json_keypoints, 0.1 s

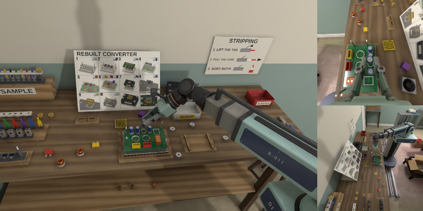R 486 -487 119, 71 0 -71, 0 -100 0, 16. Base. Camera 595 152 753, -18 -74 -64, -98 16 9
{"arm": {"points": [401.5, -487.2, 203.4, 486.4, -468.9, 118.6, 486.5, -505.4, 118.7]}, "base": [0.0, 0.0, 0.000]}

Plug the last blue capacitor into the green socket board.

{"arm": {"points": [399.1, -487.2, 180.4, 484.2, -477.2, 95.9, 484.1, -497.2, 95.8]}, "base": [0.1, 0.0, 0.000]}
